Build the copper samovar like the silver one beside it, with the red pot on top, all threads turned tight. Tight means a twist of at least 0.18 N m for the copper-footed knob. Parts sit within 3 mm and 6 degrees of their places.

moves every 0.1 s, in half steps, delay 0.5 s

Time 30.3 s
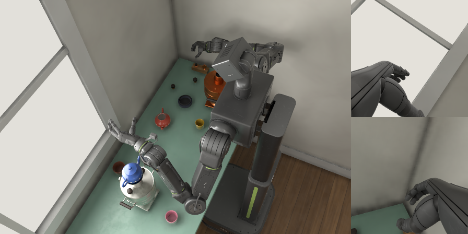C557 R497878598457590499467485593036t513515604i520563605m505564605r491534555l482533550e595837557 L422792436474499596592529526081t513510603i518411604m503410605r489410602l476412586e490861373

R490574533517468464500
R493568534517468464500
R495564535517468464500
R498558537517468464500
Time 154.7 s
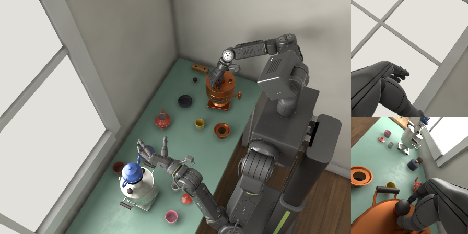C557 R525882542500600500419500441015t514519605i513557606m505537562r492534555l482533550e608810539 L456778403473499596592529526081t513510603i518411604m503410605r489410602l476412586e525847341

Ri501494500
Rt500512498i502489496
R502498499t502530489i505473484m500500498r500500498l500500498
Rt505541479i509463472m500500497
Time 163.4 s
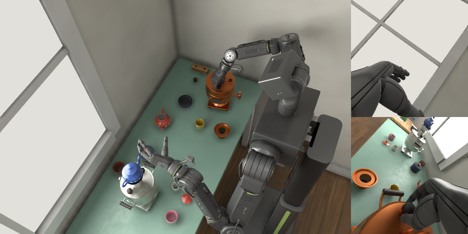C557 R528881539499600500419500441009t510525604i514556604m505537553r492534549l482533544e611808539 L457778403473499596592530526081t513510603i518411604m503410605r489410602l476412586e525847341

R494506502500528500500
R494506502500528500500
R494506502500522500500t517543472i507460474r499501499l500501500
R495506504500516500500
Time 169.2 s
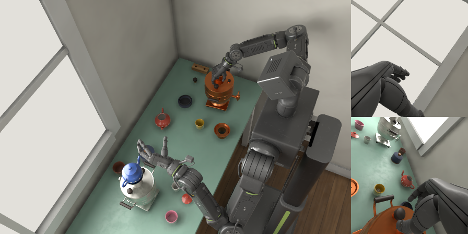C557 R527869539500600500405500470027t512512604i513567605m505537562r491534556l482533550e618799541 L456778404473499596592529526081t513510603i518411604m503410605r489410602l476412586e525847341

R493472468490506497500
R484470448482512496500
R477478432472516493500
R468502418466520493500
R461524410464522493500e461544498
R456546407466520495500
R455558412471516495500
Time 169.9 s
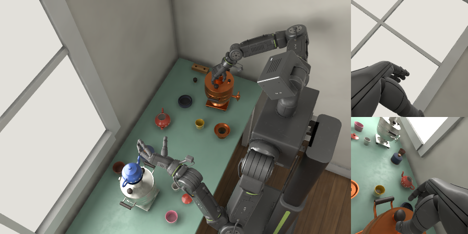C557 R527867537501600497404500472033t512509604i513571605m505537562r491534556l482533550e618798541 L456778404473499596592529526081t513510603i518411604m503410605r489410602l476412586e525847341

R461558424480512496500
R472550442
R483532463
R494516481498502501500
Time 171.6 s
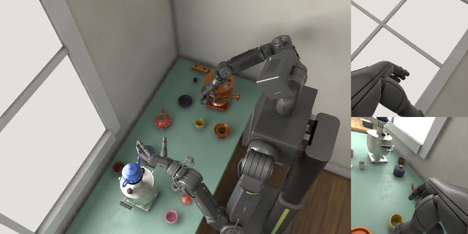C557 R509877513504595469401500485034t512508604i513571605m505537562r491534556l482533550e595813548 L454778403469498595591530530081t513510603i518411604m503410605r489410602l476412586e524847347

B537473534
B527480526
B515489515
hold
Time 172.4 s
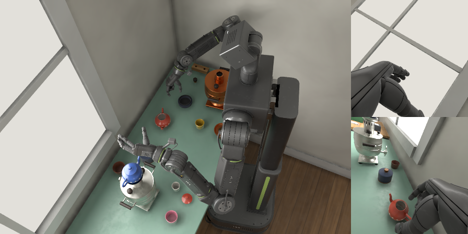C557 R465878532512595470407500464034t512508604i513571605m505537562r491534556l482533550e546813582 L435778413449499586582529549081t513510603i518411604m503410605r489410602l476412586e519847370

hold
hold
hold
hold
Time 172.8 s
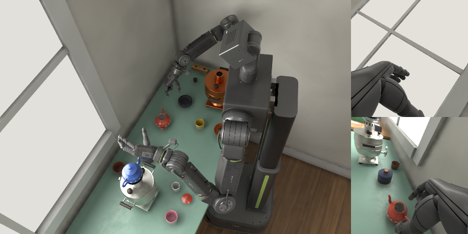C557 R466877531511595471407500464034t512508604i513571605m505537562r491534556l482533550e546813581 L437778411449498586582530549081t513510603i518411604m503410605r489410602l476412586e519847370

R506512513
R507530533
R514552559503502501500
R521564580
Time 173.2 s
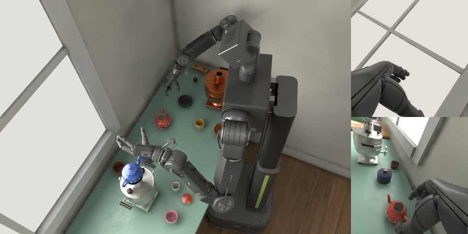C557 R465878532512595470407500464034t512508604i513571605m505537562r491534556l482533550e546813581 L435778412449499586582529549081t513510603i518411604m503410605r489410602l476412586e518847370

R528572594505504502500
R531576603505506502500
R533574609508508504500
R536574610508508506500
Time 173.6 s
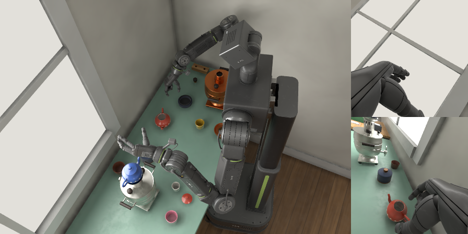C557 R466880534512595470407500463034t512508604i513571605m505537562r491534556l482533550e547813581 L436778412449499586582529549081t513510603i518411604m503410605r489410602l476412586e518847370

R538570612511508507500
R543568612513508506500
R548566610516510505500
R553564611519510506500
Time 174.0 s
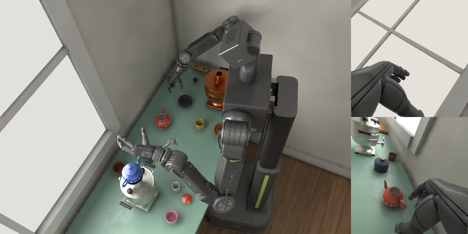C557 R469892548510595472406500465034t512508604i513571605m505537562r491534556l482533550e550815581 L436778412449499586582529549081t513510603i518411604m503410605r489410602l476412586e518847370

R558560607523510507500
R565558604525510506500
R573554596527510505500e526516489
R577550584527510504500
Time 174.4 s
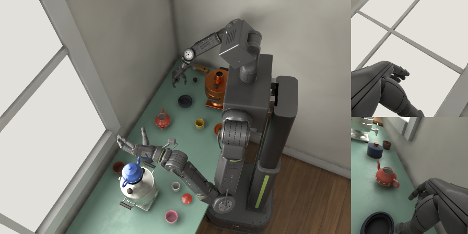C557 R474903566506597476405498470034t512508604i513571605m505537562r491534556l482533550e554819579 L436778412449499586582529549081t513510603i518411604m503410605r489410602l476412586e518847370

R573538564524508502500
R561528543519506500500
R542514524
R522506509506502500500
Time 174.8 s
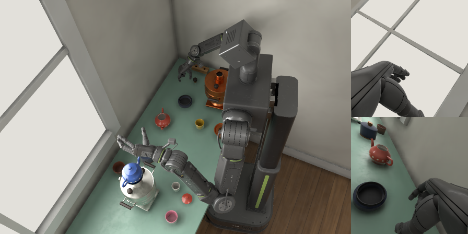C557 R483913584502599487403498475034t512508604i513571605m505537562r491534556l482533550e558824576 L436778412449499586582529549081t513510603i518411604m503410605r489410602l476412586e518847370

hold
hold
hold
hold
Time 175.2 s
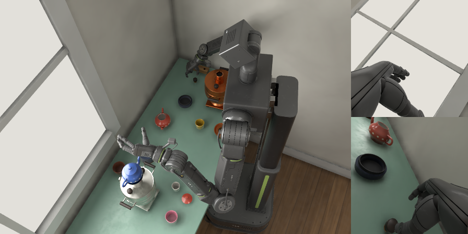C557 R494919594500600498402500479034t512508604i513571605m505537562r491534556l482533550e562824575 L436778412449499586582529549081t513510603i518411604m503410605r489410602l476412586e518847370

R501514497t501504500i500497500
R501530497t501506500i500495500
R499546498i500495500
R499550498t500505500i500495500
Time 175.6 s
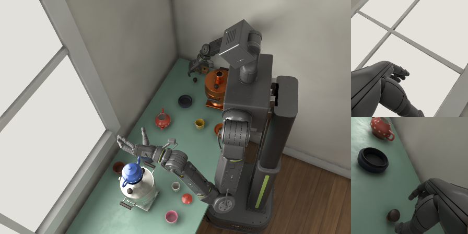C557 R495919595500600500402500479034t512508604i513571605m505537562r491534556l482533550e563824575 L436778412449499586582529549081t513510603i518411604m503410605r489410602l476412586e518847370

R499548498t500504500i500495500
R501542497i500495500
R501528497t500503500i500495500
Rt500504500i500495500
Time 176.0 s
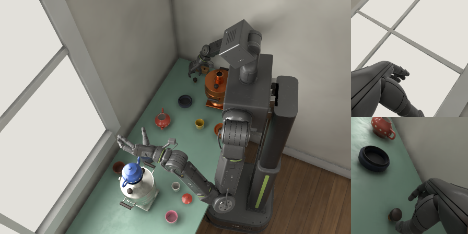C557 R495923595500600500402500479027t513512604i513567605m505537562r491534556l482533550e561828573 L436778412449499586582529549081t513510603i518411604m503410605r489410602l476412586e518847370

Rt500504500i500495500
Rt500504500i500495500
Rt500504500i500495500
Rt500504500i500495500
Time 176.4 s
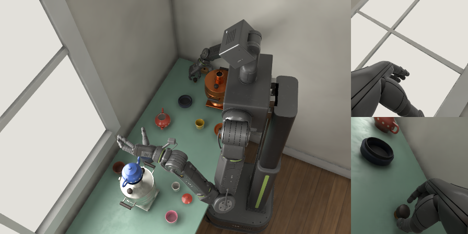C557 R495930595500600500402500479021t513516604i513562605m505537562r491534556l482533550e556834568 L436778412449499586582529549081t513510603i518411604m503410605r489410602l476412586e518847370

Rt500502499i500497499
Rt500508498i501492498m500500498r500500498l501500499
Rt501514496i502487496m500500497l501500498
Rt501515496i502486496r500500497
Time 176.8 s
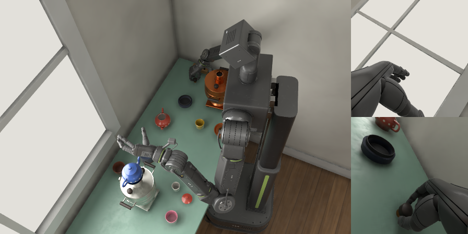C557 R495931595500600500402500479015t513520605i513557605m505537562r491534556l482533550e556835567 L436778412449499586582529549081t513510603i518411604m503410605r489410602l476412586e518847370

Rt501515496i502486495m500500497l501500498
Rr500500498l501500498
Rm500500497r500500498
Rt501515496i502486496r500500498l500500498
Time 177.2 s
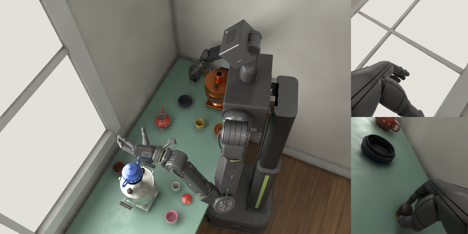C557 R495931595500600500402500479013t513521604i513555605m505537561r491534554l482533549e556835567 L436778412449499586582529549081t513510603i518411604m503410605r489410602l476412586e518847370

R502496499
R502478499m500500498r500500498l500500498
R498456494500496500500
R478436480500486500500m500500498r500500498l500501498
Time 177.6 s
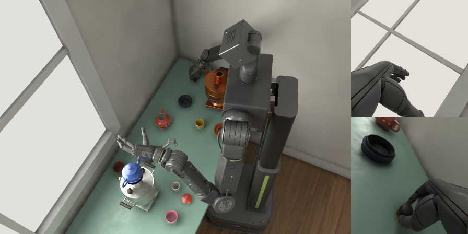C557 R495931595500600500402500479012t513521604i513555605m505537558r492533552l483533547e556835567 L436778412449499586582529549081t513510603i518411604m503410605r489410602l476412586e518847370

R455424462500476500500
R431422441498466501500m500500498r500501498e485446541
R417422425498462501500e469454534
R411424414498462501500
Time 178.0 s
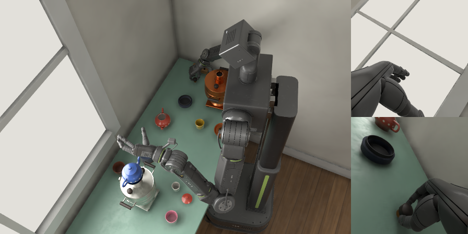C557 R495929595500600500402500479012t513521604i513555605m505537555r492533550l482533545e558833569 L436778412449499586582529549081t513510603i518411604m503410605r489410602l476412586e518847370

R413424407500466500500
R418420403500468500500
R425414403500472500500
R431408403500474500500
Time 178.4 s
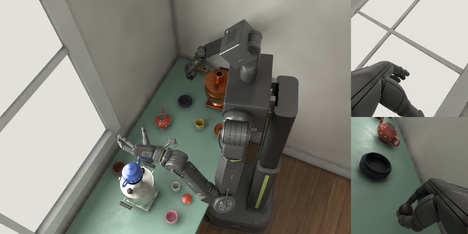C557 R486917588500600500407500464012t513521604i513555605m505537553r492534548l482534543e557825575 L436778412449499586582529549081t513510603i518411604m503410605r489410602l476412586e518847370

R435404404498478501500
R442400404498480501500
R448396404498482501500
R455392405500484500500
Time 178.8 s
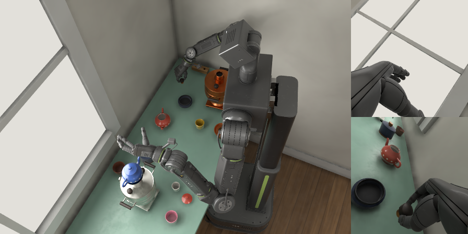C557 R473905573500600501415500448012t513521604i513555605m505537553r492534548l482534543e552820578 L436778412449499586582529549081t513510603i518411604m503410605r489410602l476412586e518847370

R459390406500486500500
R464386409500488500500e463478504
R468384412
R472388417498492501500
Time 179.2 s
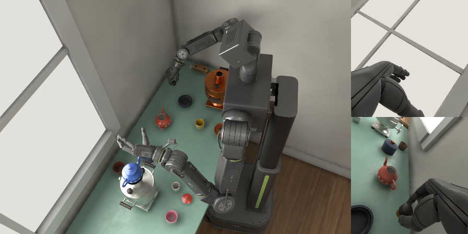C557 R463890558500600500421500439012t513521604i513555605m505537553r492534548l482534543e547816580 L436778412449499586582529549081t513510603i518411604m503410605r489410602l476412586e518847370

R478396423
R484408436
R489422449500496500500
R495448466
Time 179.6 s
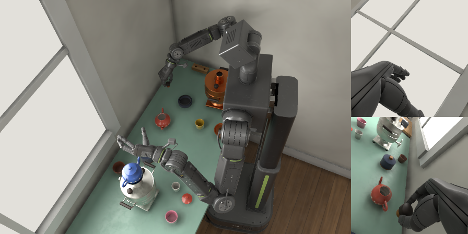C557 R456873544500600501425500433012t513521604i513555605m505537553r492534548l482534543e541812581 L436778412449499586582529549081t513510603i518411604m503410605r489410602l476412586e518847370

R498472482
hold
R501496497
hold
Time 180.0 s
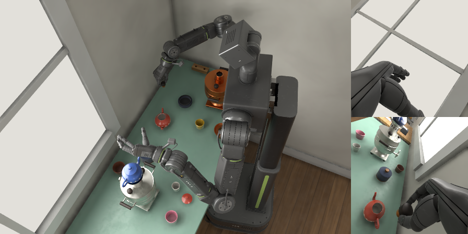C557 R453857533500600500427500432012t513521604i513555605m505537553r492534548l482534543e536810580 L436778412449499586582529549081t513510603i518411604m503410605r489410602l476412586e518847370

hold
B499501497
B495505486
B489510472
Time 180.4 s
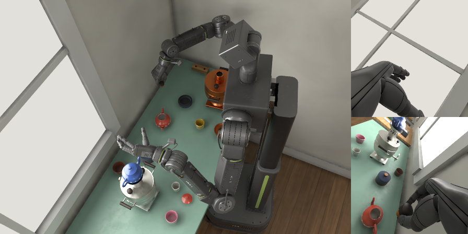C557 R452854531500600500428500431012t513521604i513555605m505537553r492534548l482534543e535810580 L436778412449499586582529549081t513510603i518411604m503410605r489410602l476412586e518847370

B483515457
B478519445
B475523435
B473526428
B472528425
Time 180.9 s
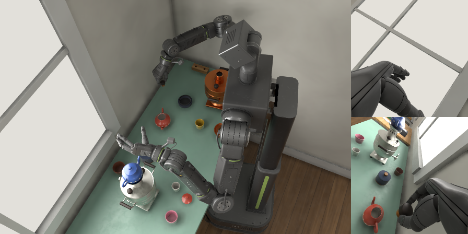C557 R456855533500600500425500434012t513521604i513555605m505537553r492534548l482534543e541810579 L435778415453499588584529546081t513510603i518411604m503410605r489410602l476412586e517847369

B472527425
B473526428
B475523435
B479520445
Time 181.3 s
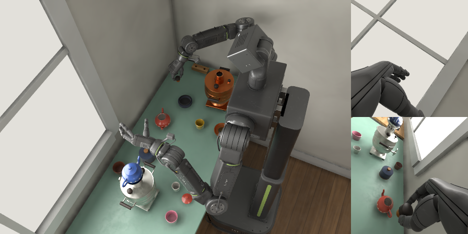C557 R481854539500600500414500448012t513521604i513555605m505537553r492534548l482534543e571810569 L439778427469499595591530530081t513510603i518411604m503410605r489410602l476412586e509847367

B484515457
B489510471
B494504486
hold
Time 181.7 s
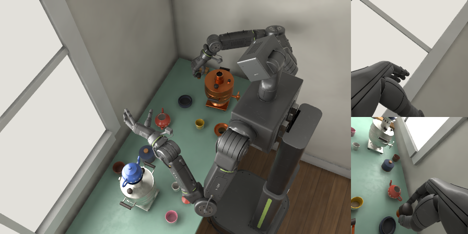C557 R507854540500600500405500467012t513521604i513555605m505537553r492534548l482534543e603810551 L443778439490499599595529510081t513510603i518411604m503410605r489410602l476412586e500847367

hold
hold
hold
hold
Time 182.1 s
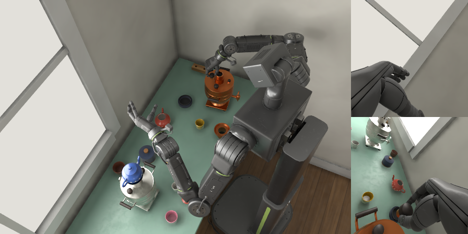C557 R519854539500600500403500476012t513521604i513555605m505537553r492534548l482534543e615810541 L446778444499498600596529501081t513510603i518411604m503410605r489410602l476412586e496847367

hold
hold
hold
R510502522
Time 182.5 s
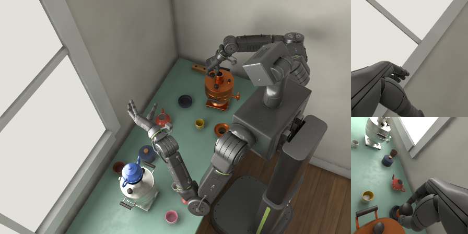C557 R519854540500600500403500476012t513521604i513555605m505537553r492534548l482534543e615810541 L446778445499499600596529501081t513510603i518411604m503410605r489410602l476412586e496847367

R520502546
R534504581500502500500
R543506608
R550518622500506500500
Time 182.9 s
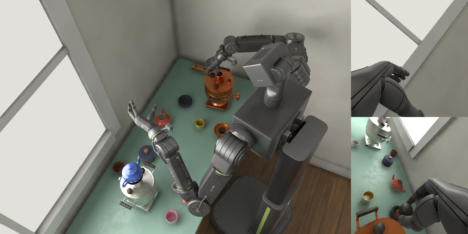C557 R519854539500600500403500476012t513521604i513555605m505537553r492534548l482534543e615810541 L446778445499499600596529501081t513510603i518411604m503410605r489410602l476412586e496847367

R555532625500508500500
R556560601502510499500
R552584571503510501500
R541590533
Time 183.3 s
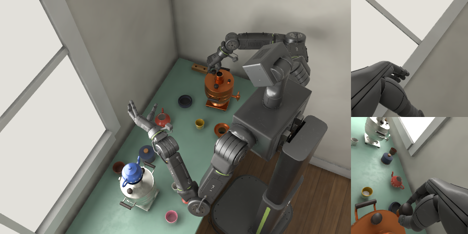C557 R523855550500600500403500477012t513521604i513555605m505537553r492534548l482534543e618808541 L446778445499499600596529501081t513510603i518411604m503410605r489410602l476412586e496847367

R528578507
R515552495502502499500
hold
R502510495
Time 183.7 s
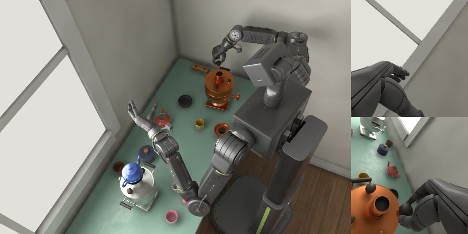C557 R531863567500600500402500481012t513521604i513555605m505537553r492534548l482534543e619810540 L446778445499499600596529501081t513510603i518411604m503410605r489410602l476412586e496847367

hold
hold
hold
R503500497
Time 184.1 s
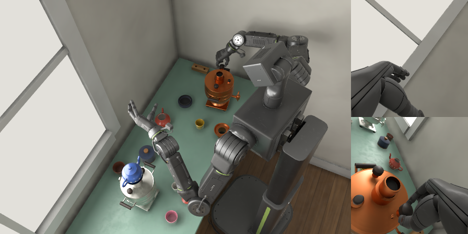C557 R535873568500600500402500483012t513521604i513555605m505537553r492534548l482534543e620813539 L446778445499499600596529501081t513510603i518411604m503410605r489410602l476412586e496847367

R503504497499500503500
R503508497
R503508497499500503500
R503506497499500503500
R501506497
R501504497
